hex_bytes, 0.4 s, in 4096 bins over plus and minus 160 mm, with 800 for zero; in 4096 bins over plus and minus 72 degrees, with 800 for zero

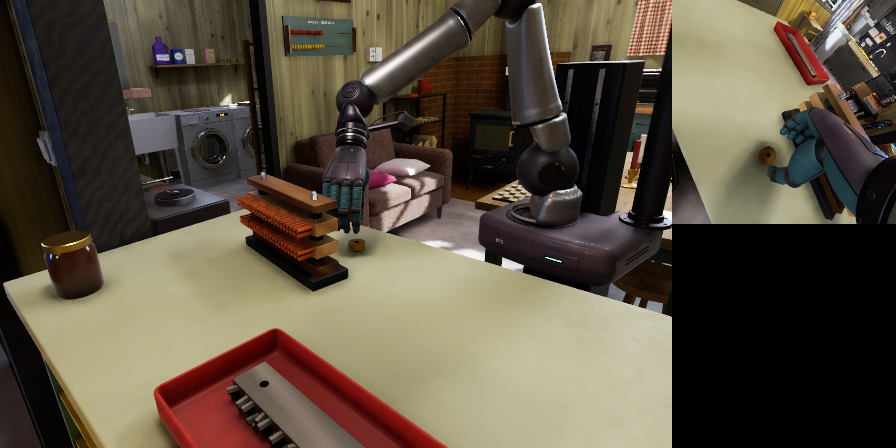R 26 278 755, 0 100 0, -21 0 -98, 53, tips 15 13 124, 21 81 125, 4 81 126, -12 82 122, -27 84 109. Base. Camera 1294, -1 35 94, 100 4 0

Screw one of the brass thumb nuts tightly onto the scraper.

8038028898008027F770A800800800800800800800800800800800800800800800800800800
